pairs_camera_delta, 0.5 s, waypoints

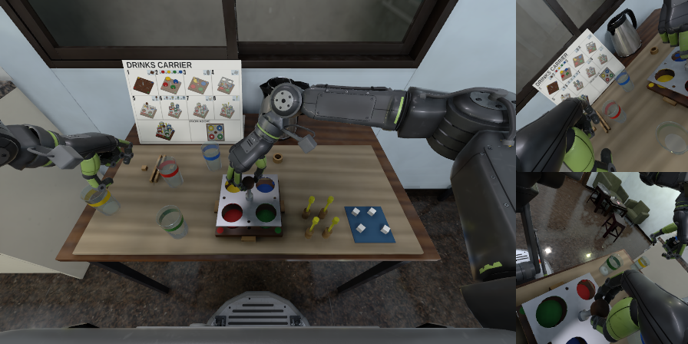R -23 26 533, 0 62 78, -89 36 -29, 22, tips 15 29 124, 25 65 125, 5 66 125, -10 42 56, -22 42 51. L -315 4 468, 0 62 78, -25 76 -60, 27, tips 16 -18 107, 16 -76 108, 6 -43 74, -10 -40 66, -22 -39 59. Base. Head 0 52. Camera 586, 0 -62 -78

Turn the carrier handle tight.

R: position x=-1 y=-2 z=+1 rotation rx=+0.4 ry=+25.3 rz=+32.6 grip=-15 thumb thumb_x=+5 thumb_y=+40 thumb_z=-19 index index_x=-3 index_y=-19 index_z=-7 middle middle_x=+0 middle_y=-20 middle_z=-9 ring ring_x=+0 ring_y=+0 ring_z=+0 little little_x=+0 little_y=+0 little_z=+0 | L: position x=+0 y=+0 z=+1 rotation rx=-0.1 ry=+0.0 rz=+0.0 grip=+1 thumb thumb_x=+0 thumb_y=+0 thumb_z=+0 index index_x=+0 index_y=-1 index_z=+0 middle middle_x=+0 middle_y=-1 middle_z=-1 ring ring_x=+0 ring_y=+0 ring_z=+0 little little_x=+1 little_y=+0 little_z=-1 | base forward=+0 left=+0 turn_left=+0.0
